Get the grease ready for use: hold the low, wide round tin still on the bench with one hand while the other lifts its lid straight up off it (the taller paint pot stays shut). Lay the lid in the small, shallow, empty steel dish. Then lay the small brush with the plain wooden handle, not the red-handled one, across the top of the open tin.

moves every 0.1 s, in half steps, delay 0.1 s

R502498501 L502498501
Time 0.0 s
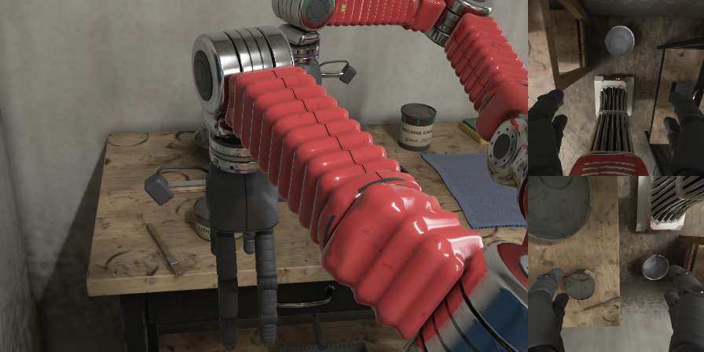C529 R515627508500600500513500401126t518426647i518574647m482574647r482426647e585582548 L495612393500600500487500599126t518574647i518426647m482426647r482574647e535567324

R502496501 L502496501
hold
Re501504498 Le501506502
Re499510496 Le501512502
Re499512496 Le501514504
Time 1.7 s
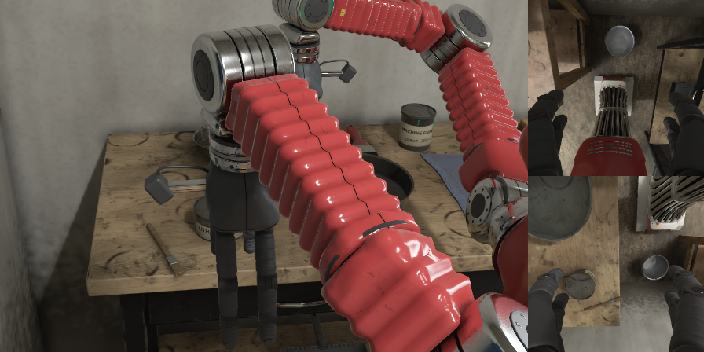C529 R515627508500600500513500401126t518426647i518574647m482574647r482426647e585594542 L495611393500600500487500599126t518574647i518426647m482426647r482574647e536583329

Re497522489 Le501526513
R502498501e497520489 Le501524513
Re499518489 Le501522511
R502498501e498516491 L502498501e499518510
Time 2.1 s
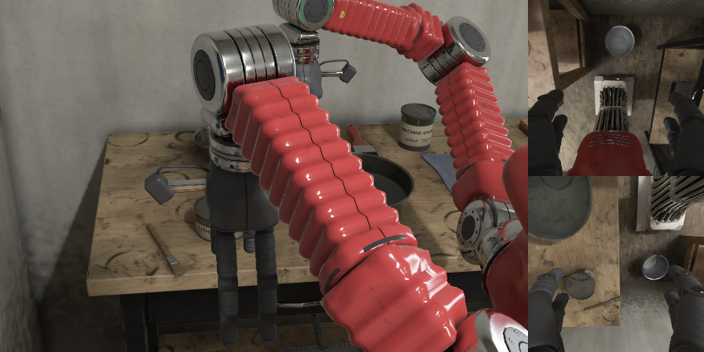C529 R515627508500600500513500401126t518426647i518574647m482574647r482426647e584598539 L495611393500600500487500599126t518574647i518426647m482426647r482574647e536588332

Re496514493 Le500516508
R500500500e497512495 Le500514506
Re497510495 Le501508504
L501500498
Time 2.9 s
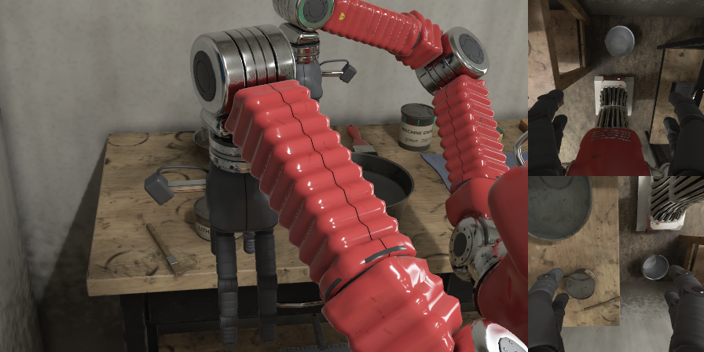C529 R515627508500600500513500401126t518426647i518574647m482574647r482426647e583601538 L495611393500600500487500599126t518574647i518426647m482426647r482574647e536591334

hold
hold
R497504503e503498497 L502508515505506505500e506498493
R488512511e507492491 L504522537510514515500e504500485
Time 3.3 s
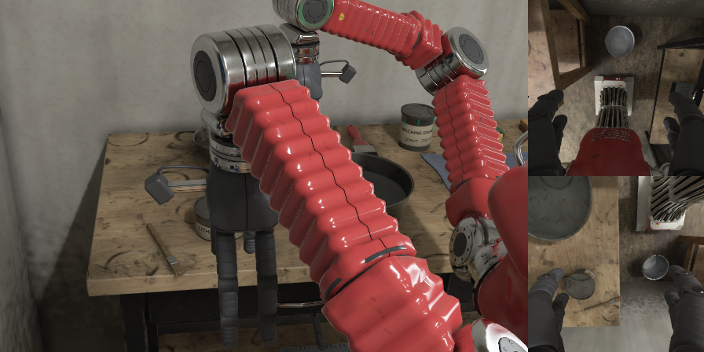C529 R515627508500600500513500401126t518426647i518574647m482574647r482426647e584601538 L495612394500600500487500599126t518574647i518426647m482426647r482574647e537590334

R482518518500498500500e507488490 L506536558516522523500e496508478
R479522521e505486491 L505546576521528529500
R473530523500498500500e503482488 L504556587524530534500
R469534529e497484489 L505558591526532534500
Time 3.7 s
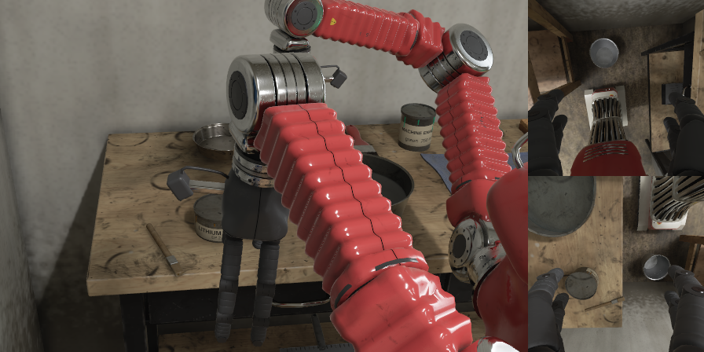C529 R510632512501600500514500401126t518426647i518574647m482574647r482426647e584597535 L495621408483597514506487599126t518574647i518426647m482426647r482574647e535593329

R466536532501498502500e485500500 L505560593525534536500
R463538533501496502500 L505560593527534537500
R463538533500496500500 L505560593528534535500
R463540533 L504562595527536537500
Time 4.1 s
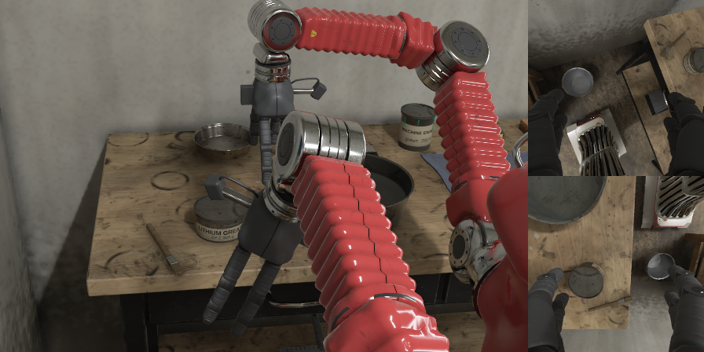C529 R502641519500600500516500401126t518426647i518574647m482574647r482426647e580599536 L495634428464585538535475590126t518574647i518426647m482426647r482574647e530601327

R463540533500498500500 L502560594525536536500
R463540533499496502500 L505560593527534537500
R463536533 L503562592527534537500
R464536531501498502500 L503562592525534536500
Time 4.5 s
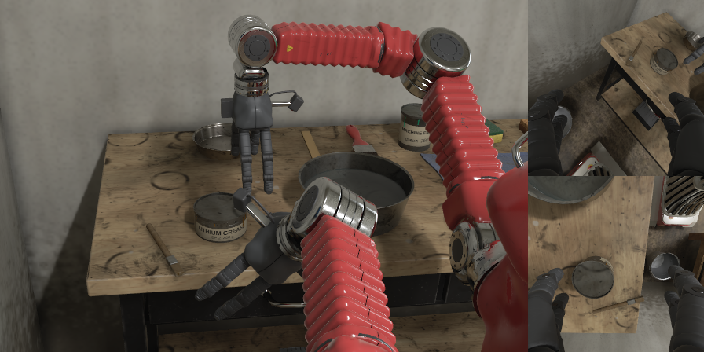C529 R494650526500600500518499402126t518426647i518574647m482574647r482426647e574602537 L495647449457565563563473572126t518574647i518426647m482426647r482574647e523612331

R467536530502498501500 L502564596527536537500
R469534529500498500500 L502564596527536537500
R472528525500498500500 L500562594527534537500
R475524522 L500558589526532534500
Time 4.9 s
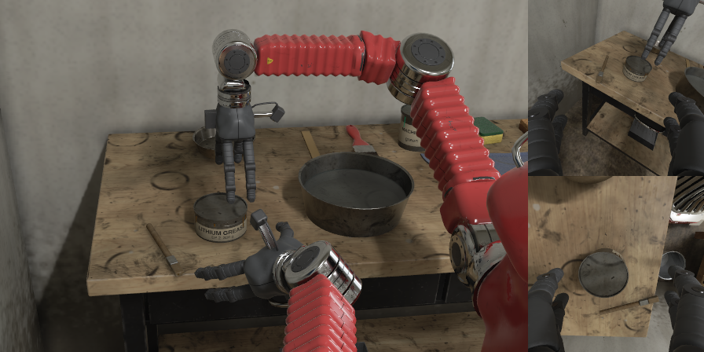C529 R487658532501600500520500402126t518426647i518574647m482574647r482426647e568605537 L496660470462541583586481548126t518574647i518426647m482426647r482574647e516634340

R481520517501498502500 L501556584524530532500
R485516515 L501548571519524528500e504626545
R488512513500498500500 L501538554514520523500e510606538
R491510510 L500524537512514516500e512576530
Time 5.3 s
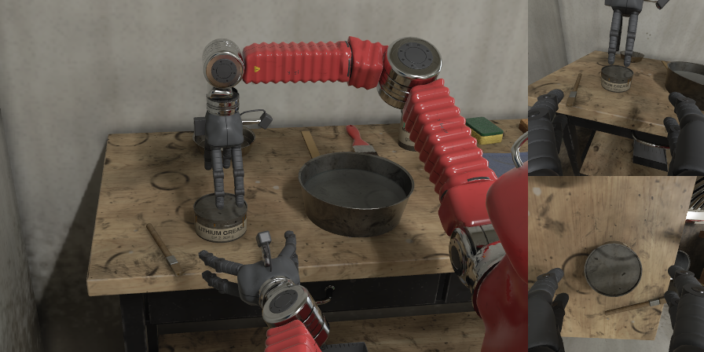C529 R482662536500600500521500402126t518426647i518574647m482574647r482426647e564606537 L496671487475520595596496527126t518574647i518426647m482426647r482574647e516659351

R495504505 L500512521508508509500
L502504509
hold
hold
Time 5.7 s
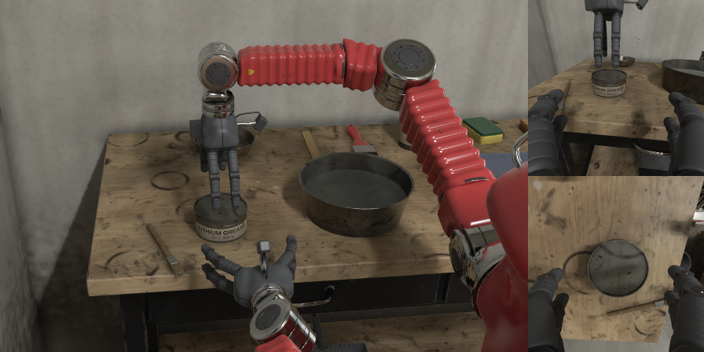C529 R481664537500600500521500402126t518426647i518574647m482574647r482426647e563606537 L496673491479514597598500521126t518574647i518426647m482426647r482574647e517664353

hold
hold
hold
R504494501 L502494501
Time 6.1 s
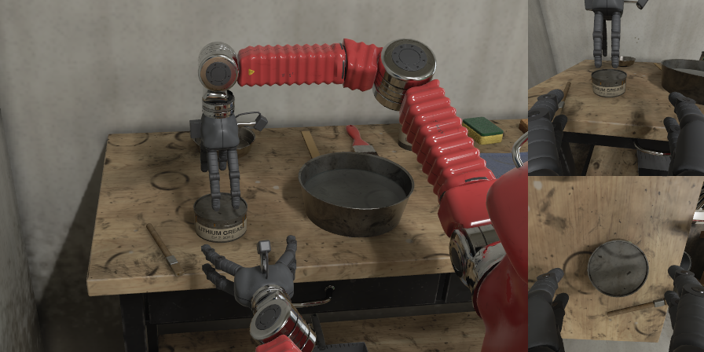C529 R481664537500600500521500402126t518426647i518574647m482574647r482426647e563607537 L496673491479514597598500521126t518574647i518426647m482426647r482574647e517664353

hold
hold
hold
R502520499t500501500
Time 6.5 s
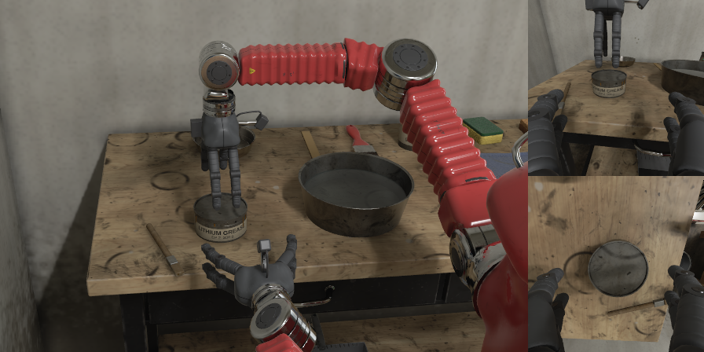C529 R481663537500600500521500402126t518426647i518574647m482574647r482426647e563606537 L496673492479514597598500522126t518574647i518426647m482426647r482574647e517664353

R503542497t500504500i500496500m500496500r500504500
R503546497t500507500i500493500m500493500r500507500
R503540497t500509500i500490500m500490500r500510500
R502530499t500510500i500490500m500490500r500510500
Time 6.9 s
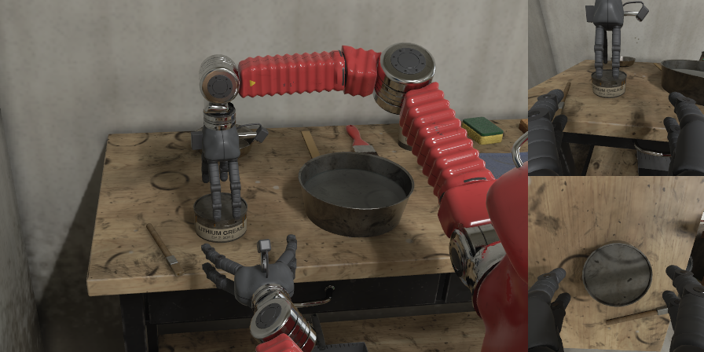C529 R481672537500600500521500402120t518432647i518568647m482568647r482432647e563610539 L496673492479514597598500521126t518574647i518426647m482426647r482574647e517664353

R502520501t500509500i500489500m500489500r500511500
R502510501t500507500i500489500m500489500r500511500
Rt500505500i500489500m500489500r500511500
Rt500505500i500496500m500502500r500504500
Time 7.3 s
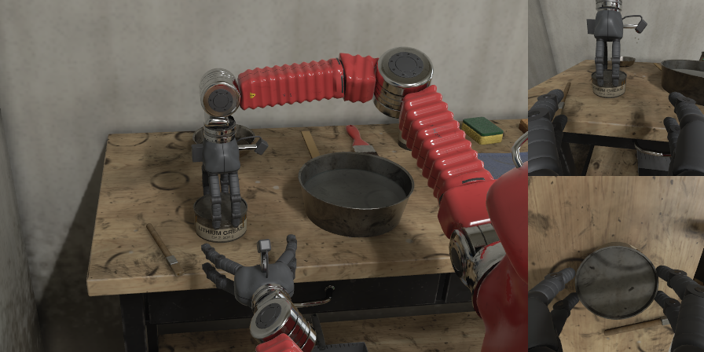C529 R482676536500600500522500402097t518443647i518555647m482557647r482445647e563611540 L496673492479514597598500521126t518574647i518426647m482426647r482574647e517664353

Rt500505501i500489501m500488501r500512501
Rt500524500i500459495m500457495r500542495
Rt500543494i500434480m500432480r500566480
Rt500550490i500428472m500427472r500573472
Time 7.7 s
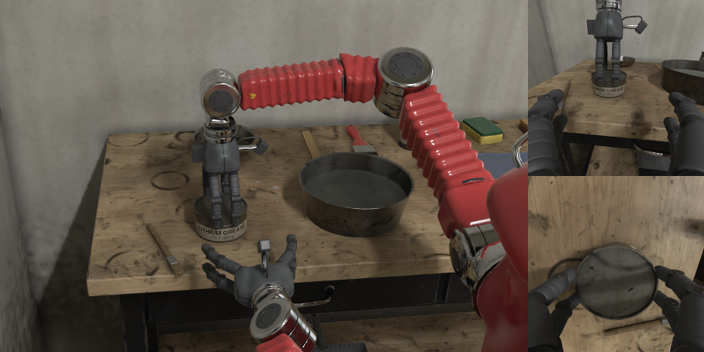C529 R481676537500600500522500402091t519445647i518552647m482554647r482446647e563611540 L496673491479514597598500521126t518574647i518426647m482426647r482574647e517664353

Ri500430473m500429473
Rr500573471
hold
R502498499t499547491i500433475m500432475r500570474
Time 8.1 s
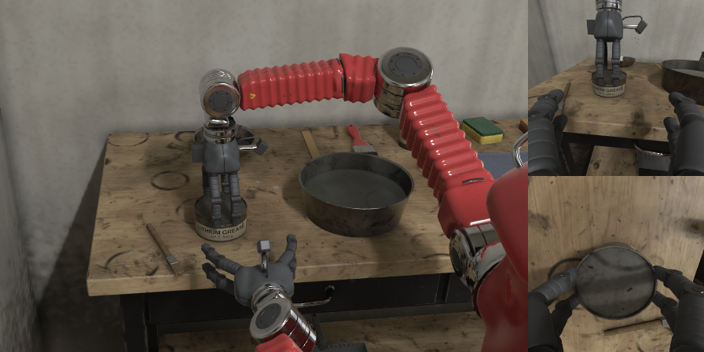C529 R481676537500600500522500402090t519445647i518551647m482553647r482446647e563611539 L496673492479514597598500521126t518574647i518426647m482426647r482574647e517664353

R509496484t499545492i500436477m500434478r500567477 L500496508
R517492463t499543493i500438480m500437480r500565479 L498496516e503508518
R524492446t499541494i500440481m500439482r500563481 L497498524e506512524
R527492435t499540495i500441483m500440483r500562482 L496498528e507510527
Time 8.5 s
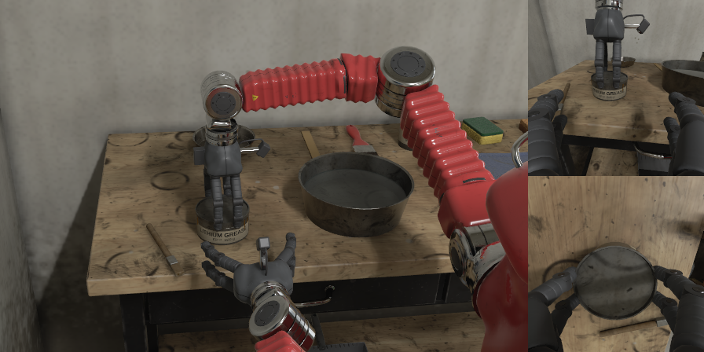C529 R484676532501600500522500402090t519445647i518551647m482553647r482446647e566610540 L496673494479514597598500521126t518574647i518426647m482426647r482574647e517665356

R528492429e516494502 L495498532e509508534
R531494428t499539495i500442484m500441484r500562483 L495498534e509502536
R526496437 L495500532e507496533
R524496446i501441483r501562482 L496500528
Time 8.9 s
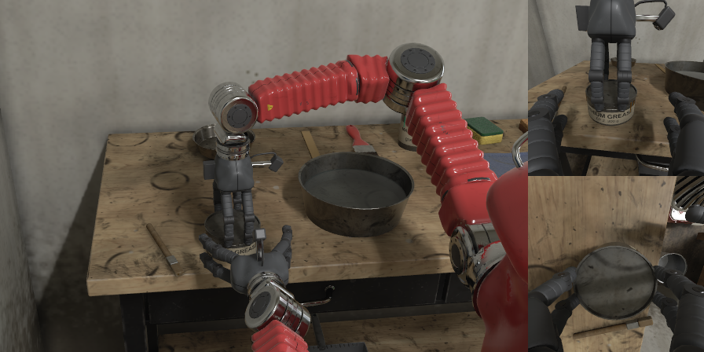C529 R490676517500600501521501402090t519445647i518551647m482553647r482446647e568608539 L494673501479514597598500521126t518574647i518426647m482426647r482574647e519665364

R518498459t499540495m501440483 L495500524
R512498472 L496500520
R506498485 L499500516
R504498495 L499500510
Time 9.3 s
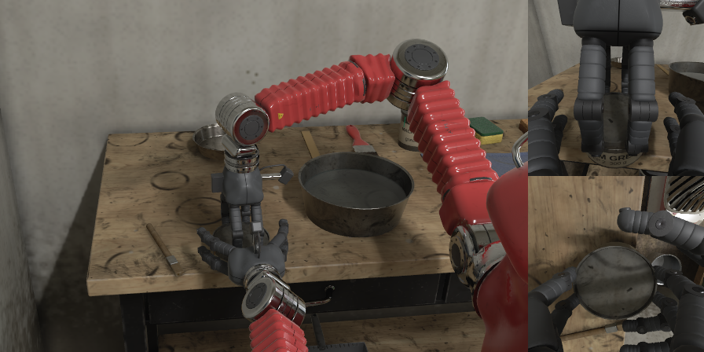C529 R492676509500600500521500402090t519445647i518551647m482553647r482446647e568607539 L493674506479514597598500521126t518574647i518426647m482426647r482574647e520664369

hold
hold
L502496501
hold
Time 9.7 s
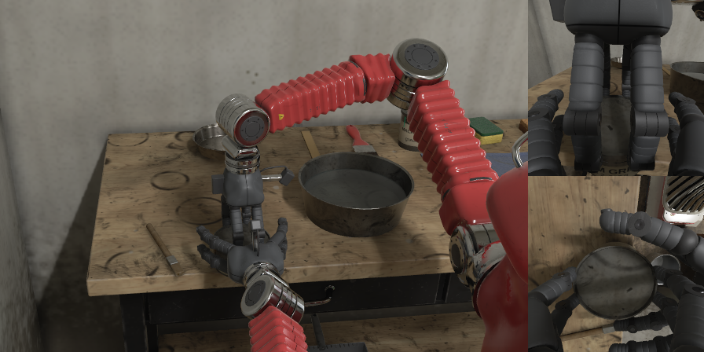C529 R493676508500600500521500402090t519445647i518551647m482553647r482446647e568607539 L493674507479514597598500521126t518574647i518426647m482426647r482574647e520664369

Lm500504500r500496500
Lm500508501r500492501
Lm500509501r500491501
Lm500510501r500490501
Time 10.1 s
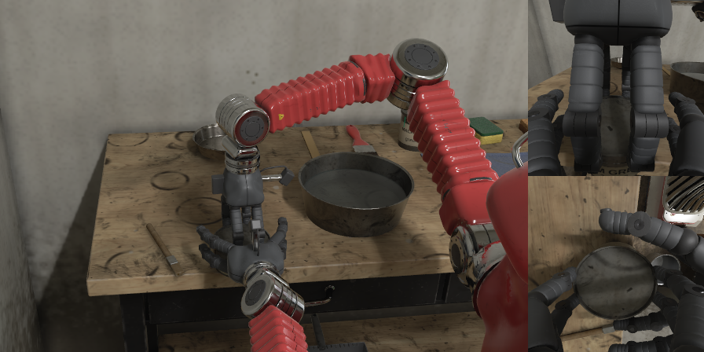C529 R493676508500600500521500402090t519445647i518551647m482553647r482446647e568607539 L493674507479514597598500521126t518574647i518426647m482432647r482568647e520663370

Lm500510500r500490500
Ri501441483m501440483r501562482 Lm500510500r500490500
Ri501441483m501440483r501562482 Lm500509499r500491499
Ri501441483m501440483r501562482 Lm500510499r500491499
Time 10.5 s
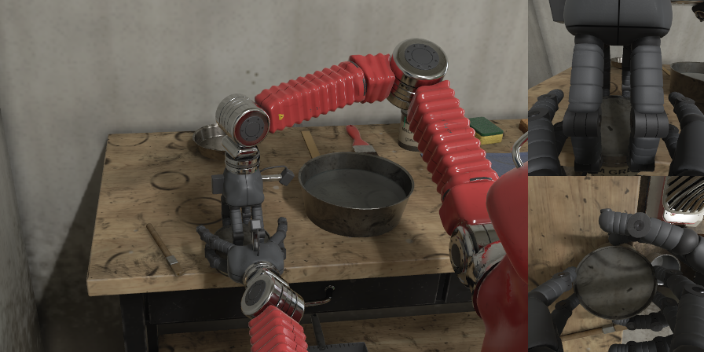C529 R493676508500600500521500402090t519445647i518551647m482553647r482446647e568607539 L493674507479514597598500522126t518574647i518426647m482442647r482557648e520663369

Ri501441483m501440483r501562482 Lm500512499r500489499
Ri501441483m501440483r501562482 Lm500516500r500486499
Ri501441483m501440483r501562482 Lm500521500r500483499
Ri501441483m501440483r501562482 Lm500524500r500479499
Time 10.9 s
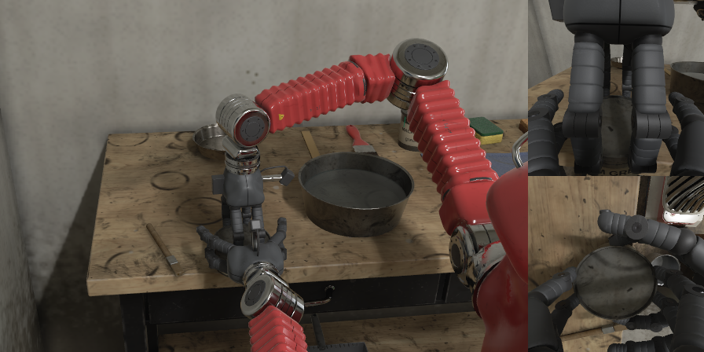C529 R493676508500600500522500402090t519445647i518552647m482553647r482446647e568607539 L493674507479514597598500521126t518574647i518426647m482443646r482555646e520663370

Ri502441483m502440483r501562482 Lr500474499
Ri502441483m502440483r502562482
Ri502441483m502440483r502562482 L502500499
Ri502441483m502440483r502562482 L502506499
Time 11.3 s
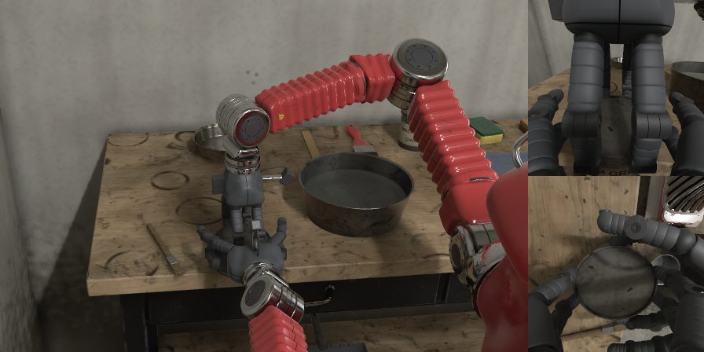C529 R493676508500600500522500402090t519445647i518552647m482553647r482446647e568607539 L493674507479514597598500521126t518574647i518426647m482444646r482554646e520664370

R501496502i502441483m502440483r502562482 L501508498
R501494502i502441483m502440483r502562482 L501510498
R501490502i502441483m502440483r502562482 L501512498
R500486500i502441483m502440483r502562482
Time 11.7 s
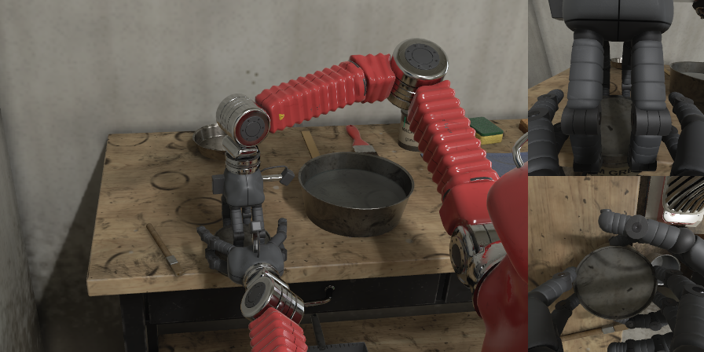C529 R493676508501600500522500402090t519445647i518552647m482553647r482446647e568607539 L493674507479513597598500521126t518574647i518426647m482444646r482554646e521665370

R500480500i502441483m502440483r502562482
R502478501i502441483m502440483r502562482
R499482502i502441483m502440483r502562482
R499478502t498540495i502441483m502440483r502562482
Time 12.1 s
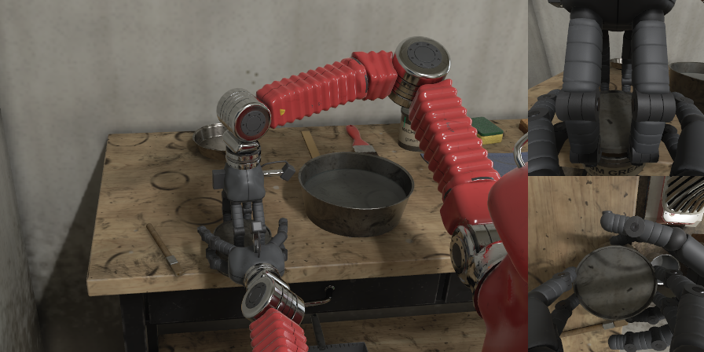C529 R493673508500600500522500402090t519445647i518551647m482553647r482446647e569606538 L493674507479513597598500521126t518574647i518426647m482444646r482553646e521665370

R500476500i502441483m502440484r502562482 L499508498
R502478501i502442483m502441484r502562482 L498506499
R500486500i502441483m502440483r502562482
Ri502441483m502440483r502562482
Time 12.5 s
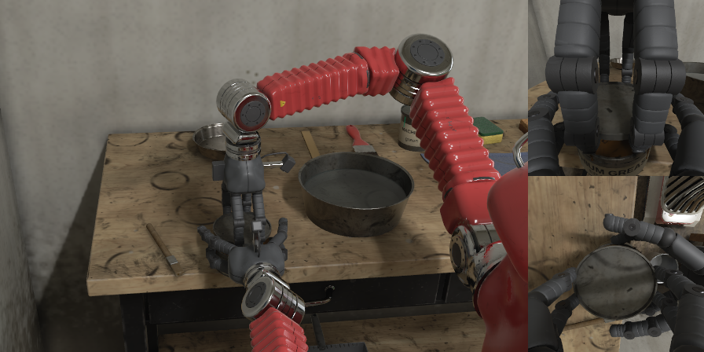C529 R493669508500600500521500402090t519445647i518551647m482553647r482446647e569604537 L493674507479513597598500521126t518574647i518426647m482444646r482553646e521664370

Ri502441483m502440483r502562482 L499508498
Ri502441483m502440483r502562482
R502498501i502441483m502440483r502562482
Ri502441483m502440483r502562482
R499486512i502441483m502440483r502562482 Lm500511501r500498501
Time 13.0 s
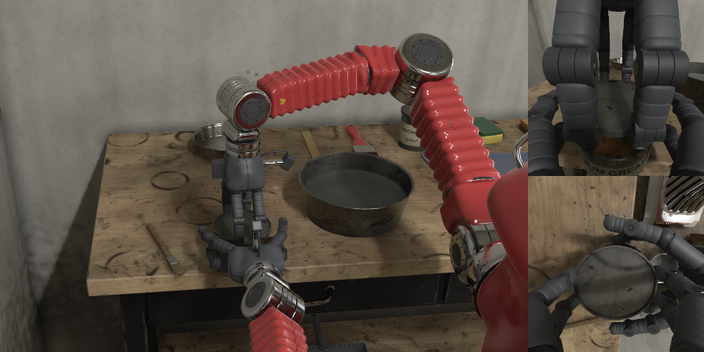C529 R493669508500600500521500402090t519445647i518551647m482553647r482446647e569604537 L493674507479513597598500521126t518574647i518426647m482444646r482552646e520664370

R495466532i502441483m502440483r502562482 Lm500500501r500500501
R494460550502492501500i502441483m502440483r502562482 Lt500501500m500499500r500501500
R496472559507476498500i502441483m502440483r502562482
R496488565509462496500i502441483m502440483r502562482 Lt500502500m500500499
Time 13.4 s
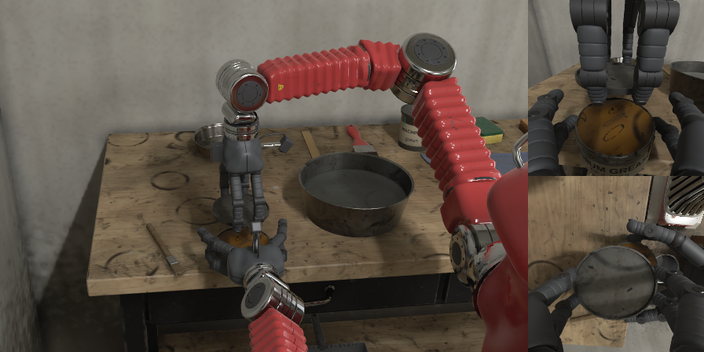C529 R492662518501600502530502404090t519445647i518551647m482553647r482446647e571604538 L493675507479514597598500521126t518575647i518426647m482442646r482556646e520665369

R497496568512456495500i502442483m502440483r502562482 Lr500499500
R497498576514454496500i502442483m502440483r502562482 Lm500496500r500502500
R499500577514454496500i502442483m502440483r502562482 Lt500499500m500489501r500508501
R498500579514454496500i502442483m502440484r502562482 L502492492m500487500r500513500
